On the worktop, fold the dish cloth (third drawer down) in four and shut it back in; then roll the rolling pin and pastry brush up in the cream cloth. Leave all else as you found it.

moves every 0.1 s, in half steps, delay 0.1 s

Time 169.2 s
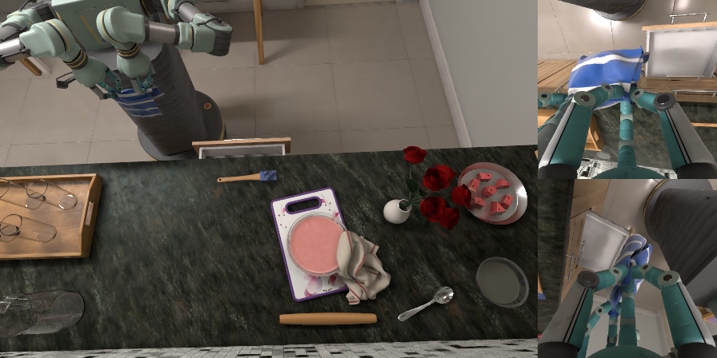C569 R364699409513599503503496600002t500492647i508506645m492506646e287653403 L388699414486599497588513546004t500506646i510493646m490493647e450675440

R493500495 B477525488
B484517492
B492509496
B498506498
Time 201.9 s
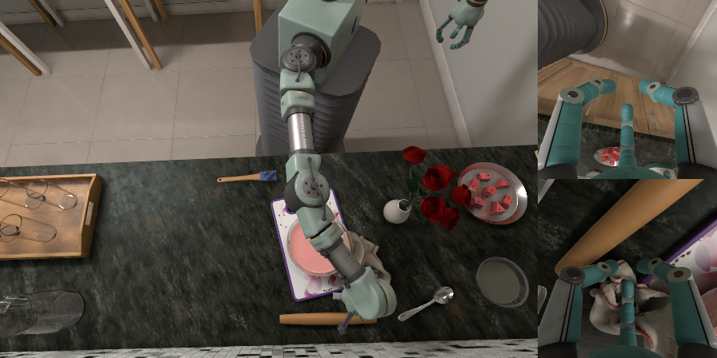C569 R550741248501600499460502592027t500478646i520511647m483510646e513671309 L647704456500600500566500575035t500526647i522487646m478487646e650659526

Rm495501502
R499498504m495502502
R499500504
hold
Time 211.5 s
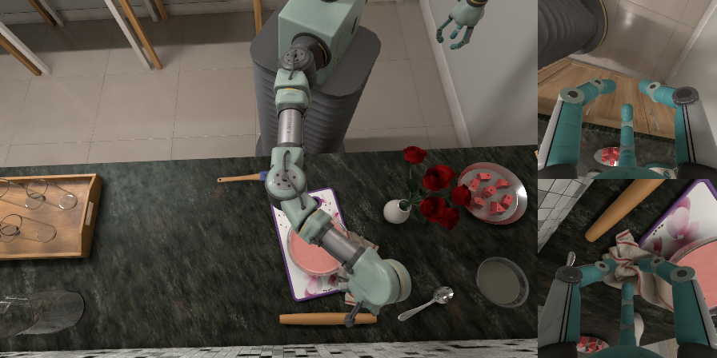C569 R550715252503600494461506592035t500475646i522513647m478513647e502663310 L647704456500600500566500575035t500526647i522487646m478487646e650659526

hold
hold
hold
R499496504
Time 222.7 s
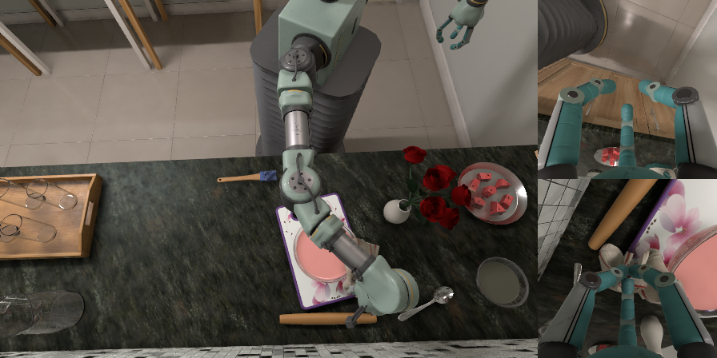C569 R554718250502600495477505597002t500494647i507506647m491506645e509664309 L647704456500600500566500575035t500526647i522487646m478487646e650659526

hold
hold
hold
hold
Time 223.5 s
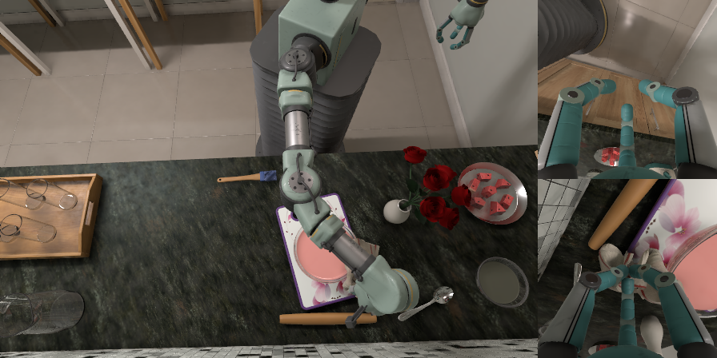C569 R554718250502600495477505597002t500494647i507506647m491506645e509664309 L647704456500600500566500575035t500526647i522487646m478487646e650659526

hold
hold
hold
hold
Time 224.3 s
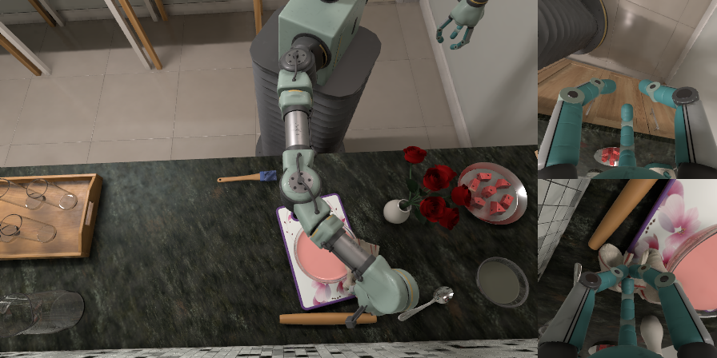C569 R554718250502600495477505597002t500494647i507506647m491506645e509664309 L647704456500600500566500575035t500526647i522487646m478487646e650659526

hold
hold
hold
hold
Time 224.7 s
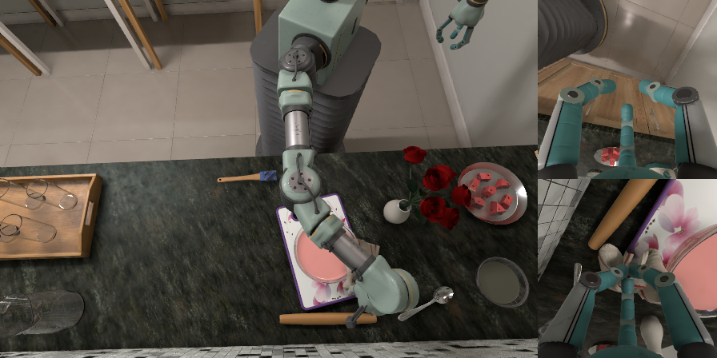C569 R554718250502600495477505597002t500494647i507506647m491506645e509664309 L647704456500600500566500575035t500526647i522487646m478487646e650659526

hold
hold
hold
hold
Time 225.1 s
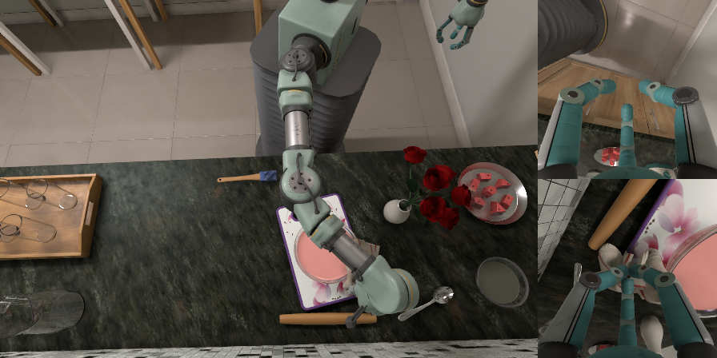C569 R554718250502600495477505597002t500494647i507506647m491506645e509664309 L647704456500600500566500575035t500526647i522487646m478487646e650659526

hold
hold
hold
hold
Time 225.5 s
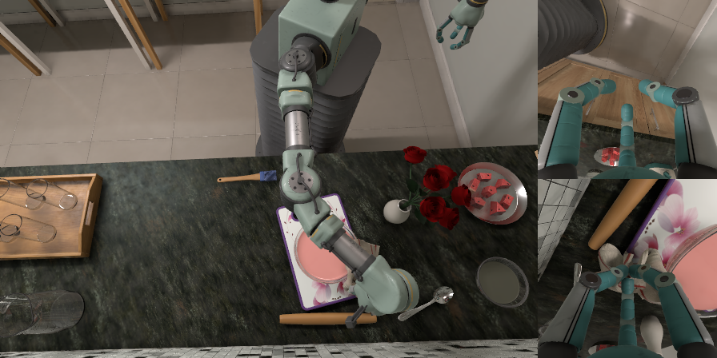C569 R554718250502600495477505597002t500494647i507506647m491506645e509664309 L647704456500600500566500575035t500526647i522487646m478487646e650659526

hold
hold
hold
hold
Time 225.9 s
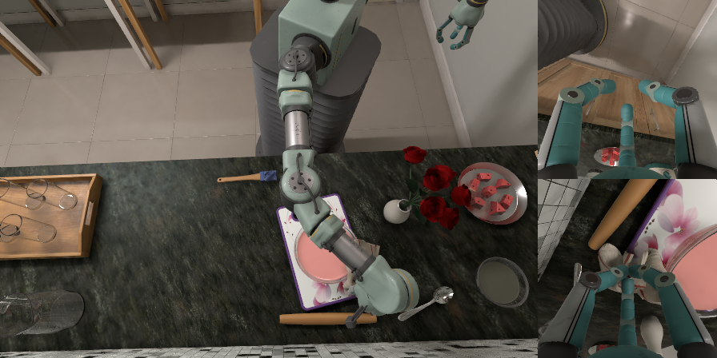C569 R554718250502600495477505597002t500494647i507506647m491506645e509664309 L647704456500600500566500575035t500526647i522487646m478487646e650659526

hold
hold
hold
hold
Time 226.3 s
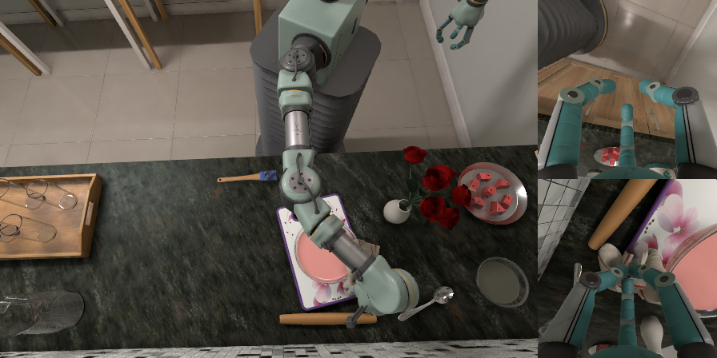C569 R554718250502600495477505597002t500494647i507506647m491506645e509664309 L647704456500600500566500575035t500526647i522487646m478487646e650659526

hold
hold
hold
hold
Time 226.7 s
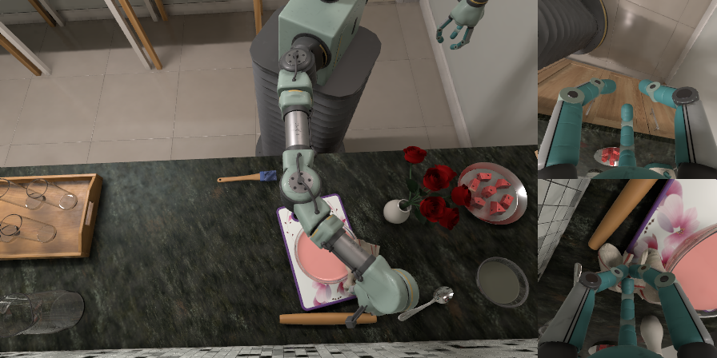C569 R554718250502600495477505597002t500494647i507506647m491506645e509664309 L647704456500600500566500575035t500526647i522487646m478487646e650659526

hold
R497490507
R497492507
R498496506
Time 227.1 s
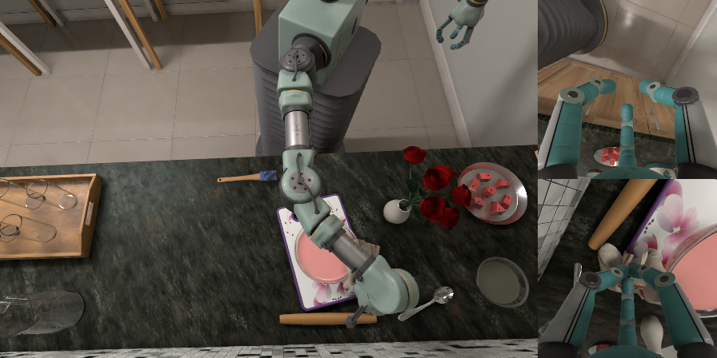C569 R554718250502600495477505597002t500494647i507506647m491506645e509664309 L647704456500600500566500575035t500526647i522487646m478487646e650659526

R498498506
R498502506
R498504506
R498508506
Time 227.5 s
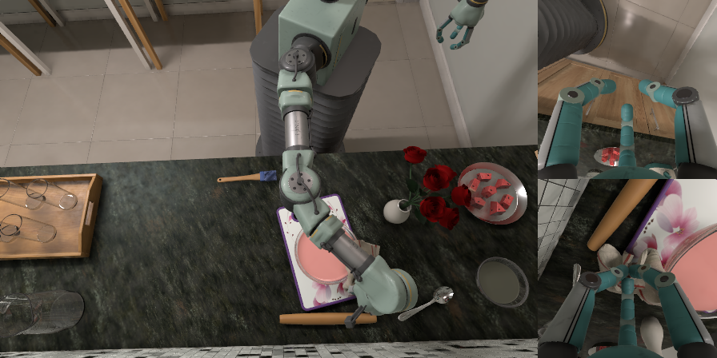C569 R554719250502600495477505597002t500494647i507506647m491506645e508664309 L647704456500600500566500575035t500526647i522487646m478487646e650659526

R498508506
R502510505499502497500
R505512504499504497500
R513516499496506494500
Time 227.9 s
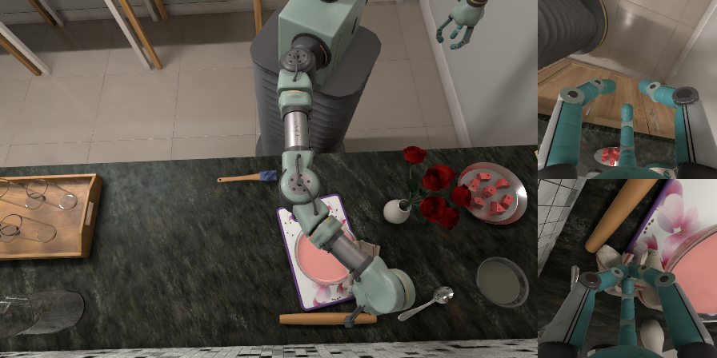C569 R554722250503600495477506597002t500494647i507506647m491506645e508666309 L647704456500600500566500575035t500526647i522487646m478487646e650659526

R522520494495508491500
R530524488493512486500
R537526487491514484500
R538528485490516481500
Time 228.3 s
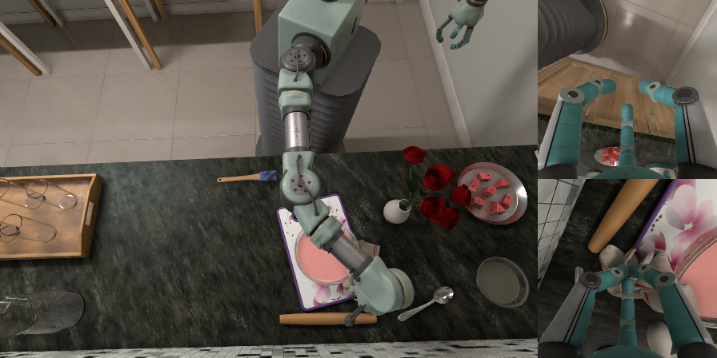C569 R557725249506600493481508598002t500494647i507506647m491506645e509668309 L647704456500600500566500575035t500526647i522487646m478487646e650659526

R538530485489518478500
R536540484488518476500
R534542485487518473500
R529540486487518473500
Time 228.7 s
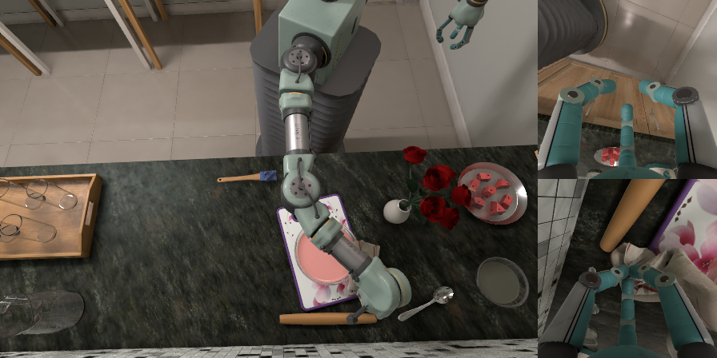C569 R563730246516598487491515598002t500494647i507506647m491506645e509672309 L647704456500600500566500575035t500526647i522487646m478487646e650659526

R524530488488516476500
R518522492490512481500
R512512496493508486500
hold
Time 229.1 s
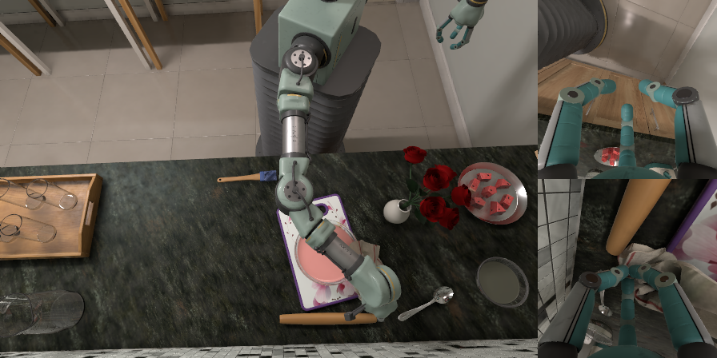C569 R568736243526594479502521598001t500494647i507506647m491506645e505676309 L647704456500600500566500575035t500526647i522487646m478487646e650659526

R504500501
hold
hold
hold
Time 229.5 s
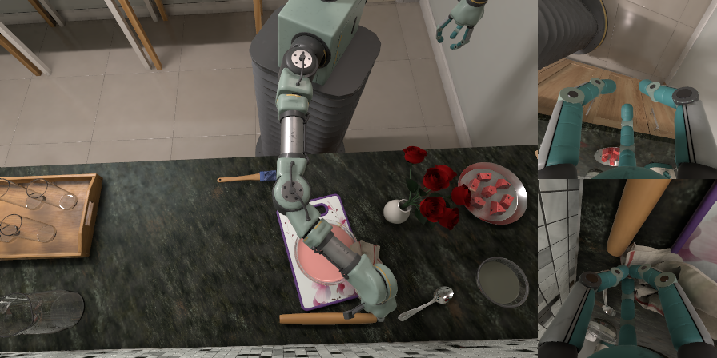C569 R568737243529593477505523597001t500494647i507506647m491506645e504677309 L647704456500600500566500575035t500526647i522487646m478487646e650659526

hold
R501496503
R502496501
R504496500
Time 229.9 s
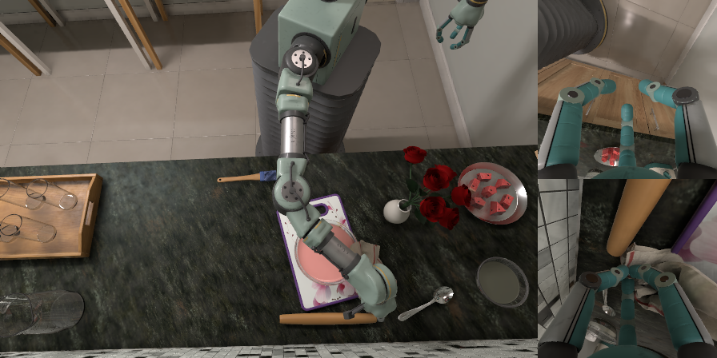C569 R568737243529593477505523597001t500494647i507506647m491506645e504678309 L647704456500600500566500575035t500526647i522487646m478487646e650659526

R507496498
R512496498
R514496497
R515496495
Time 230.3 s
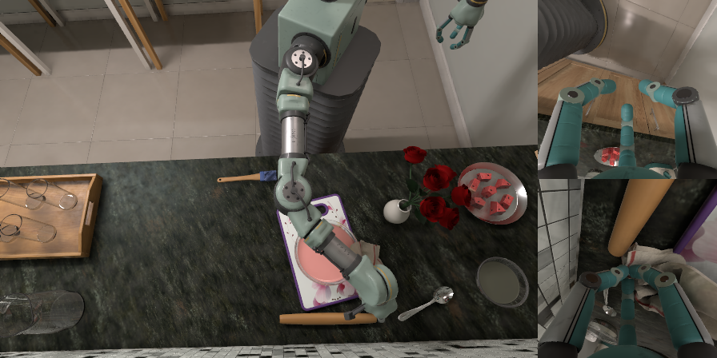C569 R569738242529593477505523597001t500494647i507506647m491506645e505678309 L647704456500600500566500575035t500526647i522487646m478487646e650659525

R515496495
R517496494
R517496494
R517496494
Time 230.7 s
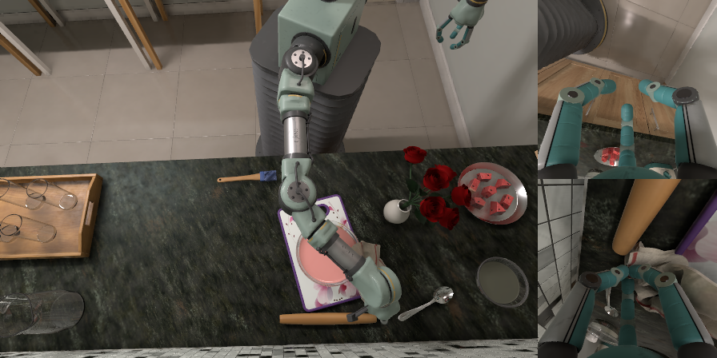C569 R571738241529593477505523597001t500494647i507506647m491506645e508678309 L647704456500600500566500575035t500526647i522487646m478487646e650659525

R516496493
R515496495
R517496496
R517496496
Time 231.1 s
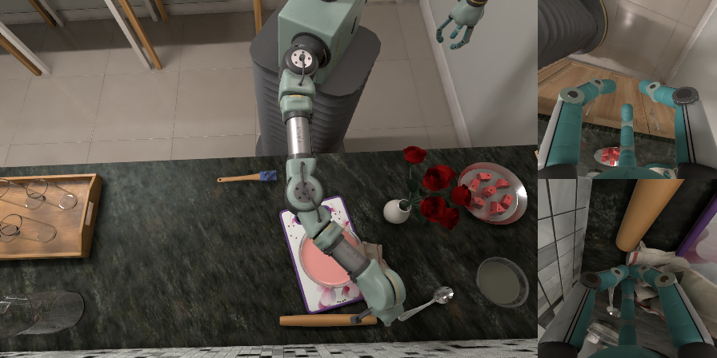C569 R573738240529593477505523597001t500494647i507506647m491506645e512678309 L647704456500600500566500575035t500526647i522487646m478487646e650659525

R517496494
R517496494
R517496494
R515494495
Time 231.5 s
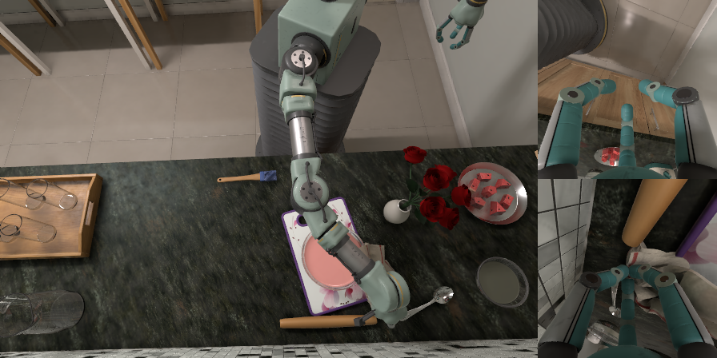C569 R575738239529593477505523597001t500494647i507506647m491506645e516678309 L647704456500600500566500575035t500526647i522487646m478487646e650659525

R517494496
R515496495
R517496496
R517496496
